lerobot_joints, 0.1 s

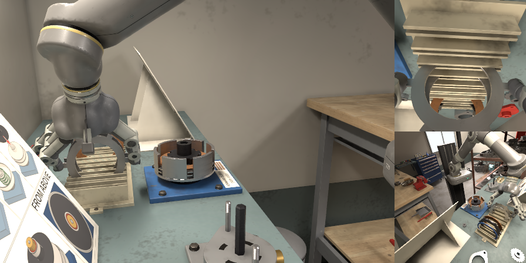R joints -28 43 -24 80 -34 65 -18, 737 16 77, 19 -47 -86, 93 37 1, 127, tips 0 -79 177, 30 121 160, 0 71 179, -30 117 164. Torso joints 689. Base. Camera 424 640 332, 16 -95 -29, -99 -16 -2
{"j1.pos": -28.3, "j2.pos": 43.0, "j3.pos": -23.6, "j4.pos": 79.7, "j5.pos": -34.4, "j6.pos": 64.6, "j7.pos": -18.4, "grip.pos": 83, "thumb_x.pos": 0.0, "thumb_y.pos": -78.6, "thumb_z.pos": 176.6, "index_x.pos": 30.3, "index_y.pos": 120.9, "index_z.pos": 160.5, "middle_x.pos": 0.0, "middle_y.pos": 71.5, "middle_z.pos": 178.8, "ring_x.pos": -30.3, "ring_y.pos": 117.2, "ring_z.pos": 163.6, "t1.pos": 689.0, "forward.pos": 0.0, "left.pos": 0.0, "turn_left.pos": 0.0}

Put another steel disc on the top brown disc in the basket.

{"j1.pos": -28.3, "j2.pos": 42.9, "j3.pos": -23.6, "j4.pos": 79.6, "j5.pos": -34.5, "j6.pos": 64.7, "j7.pos": -18.5, "grip.pos": 73, "thumb_x.pos": 0.0, "thumb_y.pos": -67.1, "thumb_z.pos": 177.6, "index_x.pos": 30.3, "index_y.pos": 113.0, "index_z.pos": 166.8, "middle_x.pos": 0.0, "middle_y.pos": 55.9, "middle_z.pos": 179.6, "ring_x.pos": -30.3, "ring_y.pos": 110.8, "ring_z.pos": 168.5, "t1.pos": 689.0, "forward.pos": 0.1, "left.pos": 0.0, "turn_left.pos": 0.0}
